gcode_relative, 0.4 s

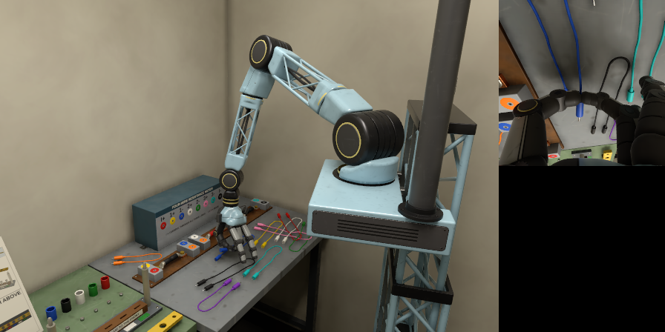R 520 -221 41, -1 16 -99, -89 44 8, 0, tips 0 -13 158, 30 106 170, 0 7 160, -30 106 170. Base. Camera 78 1042 832, 26 -91 -32, -96 -28 1

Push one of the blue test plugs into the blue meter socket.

G91 G1 X24.7 Y-12.3 Z55.2 A0.7 B2.5 C-17.6 S0.0
M100 (thumb) 0.0 2.0 -0.9
M100 (index) 0.0 -2.9 1.4
M100 (middle) 0.0 -3.1 -1.9
M100 (ring) 0.0 -2.9 1.4
